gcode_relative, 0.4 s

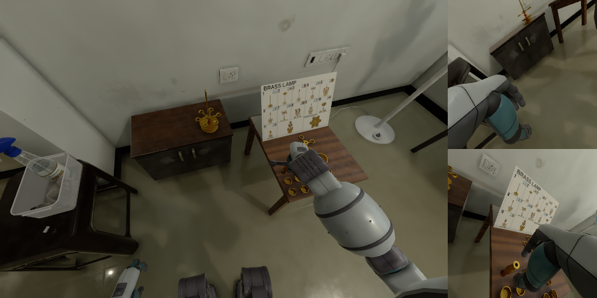R 551 -343 547, 1 -12 -99, 89 -45 7, 27, tips 21 25 153, 22 91 155, 9 54 93. L 200 339 336, -1 0 -100, -100 0 1, 45, tips 21 -25 153, 30 -91 154, 6 -91 154. Base. Head -7 58. Camera 246 -8 1214, 52 -6 -85, -12 -99 0

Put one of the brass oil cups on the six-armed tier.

T1 G91 G1 X-66.7 Y-51.5 Z-26.4 A-4.9 B5.5 C-5.6 S27.0
T2 G91 G1 X0.0 Y0.0 Z0.0 A0.0 B0.0 C0.0 S45.6
